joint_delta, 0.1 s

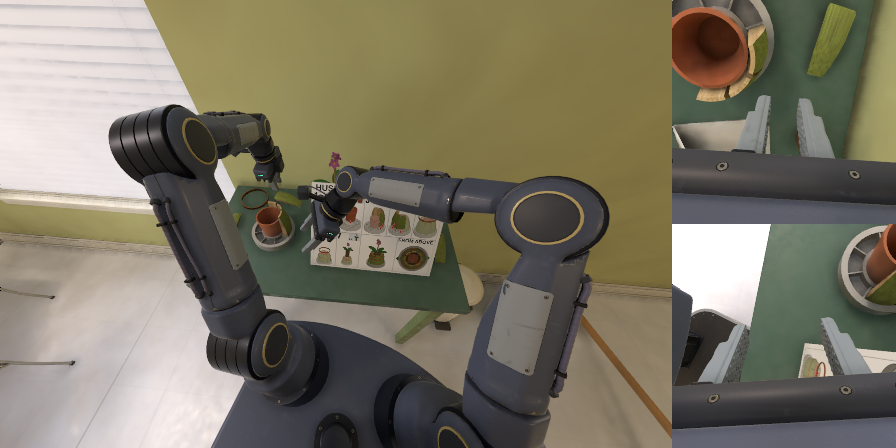R joints -28 52 27 85 -2 50 -69, 332 229 220, -29 49 -82, 87 50 0, 63. L joints 9 26 -16 82 -10 56 80, 509 426 207, 16 2 -99, 97 17 16, 23. Torso joints 530. Base. Camera 38 32 736, 57 21 -79, 35 -94 0

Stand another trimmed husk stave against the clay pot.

R499501500499500500501500 L501500500500500500499500 B538473499
